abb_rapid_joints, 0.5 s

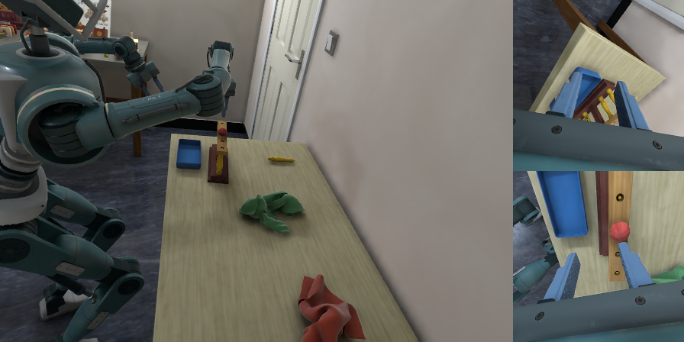R joints 105 9 -92 69 -76 96 -13, 512 -9 220, 0 0 -100, 96 -28 0, 50. L joints 32 83 -23 136 78 -70 -38, 401 274 170, 51 -24 -83, 86 8 50, 42. Torso joints 280. Base. Camera 10 -951 696, 52 66 -54, 84 -51 17
T_ROB_R: MoveAbsJ [104.9,9.2,-91.8,69.3,-76.3,95.8,-13.4], vmax, fine, tool0;
T_ROB_R: g_MoveTo 50.2;
T_ROB_L: MoveAbsJ [31.8,82.8,-22.8,136.2,78.1,-69.6,-38.3], vmax, fine, tool0;
T_ROB_L: g_MoveTo 42.3;
Set_torso [279.9];
Set_base [0.0,0.0,0.0];

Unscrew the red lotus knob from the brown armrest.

T_ROB_R: MoveAbsJ [108.1,7.9,-96.6,64.7,-71.9,94.0,45.1], vmax, fine, tool0;
T_ROB_L: MoveAbsJ [37.0,54.3,-45.2,139.8,32.4,-69.6,-69.7], vmax, fine, tool0;
Set_base [-0.1,-0.1,0.0];
